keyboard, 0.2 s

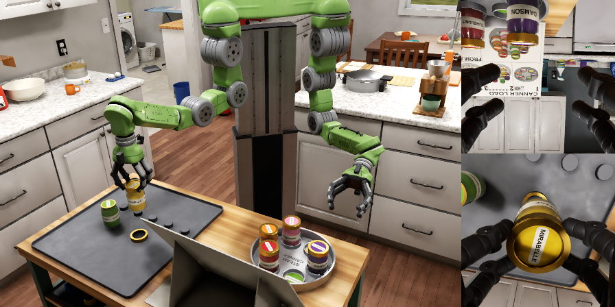R -344 671 1104, -1 100 0, 95 0 -30, 40, tips 18 -28 145, 18 29 146, -18 28 145, -18 -28 145. L 313 722 1009, -50 35 -79, 85 0 -53, 68, tips 18 42 146, 18 -42 147, -18 -41 146, -18 42 146. Base. Camera 883, -2 46 89, 100 5 0

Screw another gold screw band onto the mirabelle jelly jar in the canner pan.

R> d46 s19 q23 x15 index 0 0 1 middle 0 0 1 ring 0 0 1 L> a18 w9 e2
